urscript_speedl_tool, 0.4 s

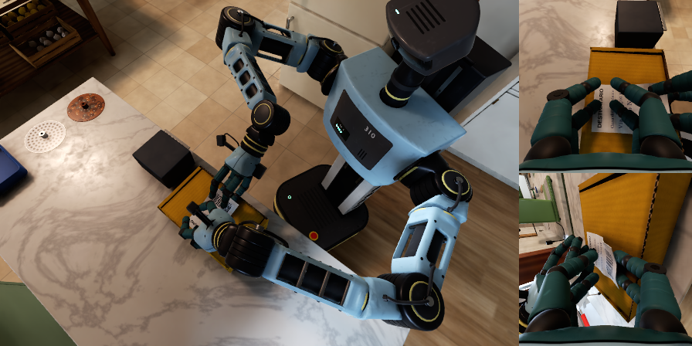R -71 603 223, -50 61 -61, 39 79 48, 19, tips 19 -17 131, 19 17 131, -19 21 131, -19 -18 131. L -129 603 165, -57 70 42, 60 1 80, 12, tips 18 14 131, 19 -14 131, -19 -14 131, -19 14 131. Base. Camera 1616, 3 90 43, 100 -3 0

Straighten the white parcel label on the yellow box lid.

speedl(in_tool([-0.002, 0.010, -0.013, 0.00, 0.00, 0.00]), a=5) # right
rq_move(211) # right
set_thumb([0.000, 0.000, 0.000]) # right
set_index([0.000, 0.000, 0.000]) # right
set_middle([0.000, -0.008, 0.000]) # right
set_ring([0.000, 0.000, 0.000]) # right
speedl(in_tool([0.000, 0.000, 0.000, 0.00, 0.00, 0.00]), a=5) # left
rq_move(227) # left
set_thumb([0.000, 0.000, 0.000]) # left
set_index([0.000, 0.000, 0.000]) # left
set_middle([0.000, 0.000, 0.000]) # left
set_ring([0.000, 0.000, 0.000]) # left
set_base([0.000, 0.000, 0.000])
